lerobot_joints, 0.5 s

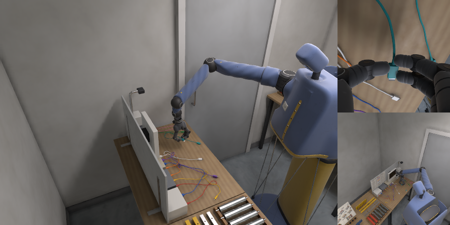R joints 94 39 -118 86 -70 13 -72, 790 -313 88, -16 4 -99, -87 -49 12, 8, tips 0 -18 159, 15 9 159, -15 15 160. Torso joints 801. Base. Camera 974 1208 1389, -4 -83 -56, -100 7 -3
{"j1.pos": 94.1, "j2.pos": 38.7, "j3.pos": -117.5, "j4.pos": 86.5, "j5.pos": -69.9, "j6.pos": 12.5, "j7.pos": -71.6, "grip.pos": 5, "thumb_x.pos": 0.0, "thumb_y.pos": -18.1, "thumb_z.pos": 158.5, "index_x.pos": 15.2, "index_y.pos": 9.4, "index_z.pos": 159.3, "middle_x.pos": -15.2, "middle_y.pos": 15.2, "middle_z.pos": 159.7, "t1.pos": 800.8, "forward.pos": 0.0, "left.pos": 0.0, "turn_left.pos": 0.0}

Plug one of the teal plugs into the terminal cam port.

{"j1.pos": 89.5, "j2.pos": 38.9, "j3.pos": -109.5, "j4.pos": 81.5, "j5.pos": -69.5, "j6.pos": 11.8, "j7.pos": -40.2, "grip.pos": 0, "thumb_x.pos": 0.0, "thumb_y.pos": -1.4, "thumb_z.pos": 148.7, "index_x.pos": 15.2, "index_y.pos": -3.4, "index_z.pos": 151.8, "middle_x.pos": -15.2, "middle_y.pos": 0.3, "middle_z.pos": 152.2, "t1.pos": 800.5, "forward.pos": 0.0, "left.pos": 0.1, "turn_left.pos": 0.0}
